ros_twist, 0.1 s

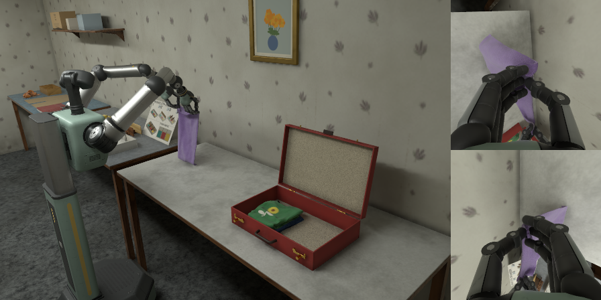R 708 -93 376, 55 8 -83, -82 -11 -56, 2, tips 0 -7 143, 23 3 145, 0 12 147, -23 3 145. L 708 105 378, 56 -8 -83, 80 -20 56, 0, tips 0 7 143, 23 -5 145, 0 -10 147, -23 -2 144. Base. Camera -512 -1877 949, 58 73 -36, 76 -64 -6

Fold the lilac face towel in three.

right_twist: {linear: {x: -0.137, y: -0.003, z: -0.118}, angular: {x: 0.00, y: 0.16, z: 0.01}}
right_gripper: {position: 0.000}
right_thumb: {thumb_x: 0.000, thumb_y: 0.000, thumb_z: 0.000}
right_index: {index_x: 0.000, index_y: 0.000, index_z: 0.000}
right_middle: {middle_x: 0.000, middle_y: 0.000, middle_z: 0.000}
right_ring: {ring_x: 0.000, ring_y: 0.000, ring_z: 0.000}
left_twist: {linear: {x: -0.126, y: -0.005, z: -0.117}, angular: {x: 0.00, y: 0.16, z: 0.01}}
left_gripper: {position: 0.000}
left_thumb: {thumb_x: 0.000, thumb_y: 0.000, thumb_z: 0.000}
left_index: {index_x: 0.000, index_y: 0.000, index_z: 0.000}
left_middle: {middle_x: 0.000, middle_y: 0.000, middle_z: 0.000}
left_ring: {ring_x: 0.000, ring_y: 0.000, ring_z: 0.000}
cmd_vel: {linear: {x: 0.000, y: 0.000}, angular: {z: 0.00}}
